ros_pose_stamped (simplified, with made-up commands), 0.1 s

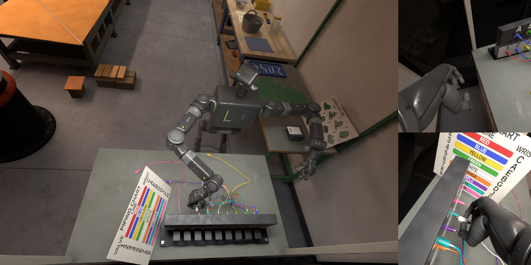R 596 -240 994, 35 20 -91, -6 -97 -24, 2, tips 18 33 107, 18 57 109, 7 45 62, -10 43 56, -22 42 51. L 400 405 1054, 6 -35 -93, -98 -18 0, 15, tips 17 -26 106, 17 -67 108, 7 -44 74, -10 -41 66, -22 -40 59. Base. Camera 818 -396 2057, -56 14 -81, 3 99 15
right_pose: {position: {x: 0.5962, y: -0.2400, z: 0.9937}, orientation: {x: -0.977, y: 0.049, z: -0.175, w: 0.112}}
right_gripper: {position: 0.0025}
right_thumb: {thumb_x: 0.0183, thumb_y: 0.0335, thumb_z: 0.1068}
right_index: {index_x: 0.0184, index_y: 0.0566, index_z: 0.1088}
right_middle: {middle_x: 0.0067, middle_y: 0.0453, middle_z: 0.0624}
right_ring: {ring_x: -0.0102, ring_y: 0.0428, ring_z: 0.0556}
right_little: {little_x: -0.0221, little_y: 0.0422, little_z: 0.0509}
left_pose: {position: {x: 0.3999, y: 0.4046, z: 1.0541}, orientation: {x: 0.754, y: -0.631, z: 0.139, w: 0.118}}
left_gripper: {position: 0.0146}
left_thumb: {thumb_x: 0.0169, thumb_y: -0.0260, thumb_z: 0.1065}
left_index: {index_x: 0.0172, index_y: -0.0674, index_z: 0.1078}
left_middle: {middle_x: 0.0065, middle_y: -0.0438, middle_z: 0.0741}
left_ring: {ring_x: -0.0098, ring_y: -0.0406, ring_z: 0.0657}
left_little: {little_x: -0.0218, little_y: -0.0396, little_z: 0.0591}
base: {forward: 0.0000, left: 0.0000, turn_left: 0.000}

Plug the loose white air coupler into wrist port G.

right_pose: {position: {x: 0.6029, y: -0.2408, z: 0.9940}, orientation: {x: -0.977, y: 0.050, z: -0.172, w: 0.114}}
right_gripper: {position: 0.0003}
right_thumb: {thumb_x: 0.0193, thumb_y: 0.0420, thumb_z: 0.1031}
right_index: {index_x: 0.0206, index_y: 0.0484, index_z: 0.1043}
right_middle: {middle_x: 0.0067, middle_y: 0.0454, middle_z: 0.0623}
right_ring: {ring_x: -0.0107, ring_y: 0.0425, ring_z: 0.0557}
right_little: {little_x: -0.0217, little_y: 0.0422, little_z: 0.0510}
left_pose: {position: {x: 0.4000, y: 0.4047, z: 1.0539}, orientation: {x: 0.755, y: -0.631, z: 0.138, w: 0.118}}
left_gripper: {position: 0.0150}
left_thumb: {thumb_x: 0.0169, thumb_y: -0.0259, thumb_z: 0.1065}
left_index: {index_x: 0.0170, index_y: -0.0673, index_z: 0.1078}
left_middle: {middle_x: 0.0065, middle_y: -0.0440, middle_z: 0.0736}
left_ring: {ring_x: -0.0098, ring_y: -0.0406, ring_z: 0.0659}
left_little: {little_x: -0.0216, little_y: -0.0396, little_z: 0.0591}
base: {forward: 0.0001, left: 0.0001, turn_left: 0.000}
